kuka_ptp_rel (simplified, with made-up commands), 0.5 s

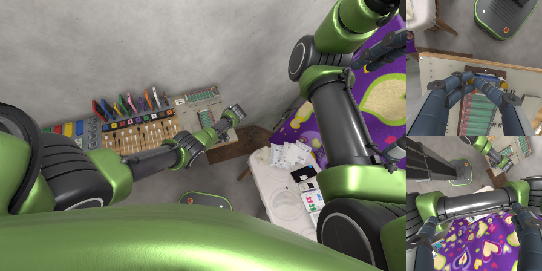R joints -3 76 130 -2 114 2, 272 -207 1622, 0 0 -100, 100 0 0, 126, tips 0 -75 146, 12 74 147, -12 74 147. L joints -33 31 41 -18 -108 -28, 494 -12 901, -2 0 -100, -48 87 1, 0, tips 0 7 144, 12 -10 147, -12 -5 145. Torso joints 832. Base. Head 10 66. Camera 96 9 1814, 40 7 -91, 17 -99 0

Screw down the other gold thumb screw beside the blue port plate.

R: PTP_REL {A1 0.10, A2 -0.09, A3 -0.10, A4 0.05, A5 0.15, A6 -0.07}
L: PTP_REL {A1 0.01, A2 0.18, A3 -0.40, A4 0.02, A5 0.18, A6 0.05}
L: GRIP(23.1)
L: SET_thumb({thumb_x 0.0, thumb_y 15.2, thumb_z 2.7})
L: SET_index({index_x 0.0, index_y -15.1, index_z 2.5})
L: SET_middle({middle_x 0.0, middle_y -18.3, middle_z 2.5})
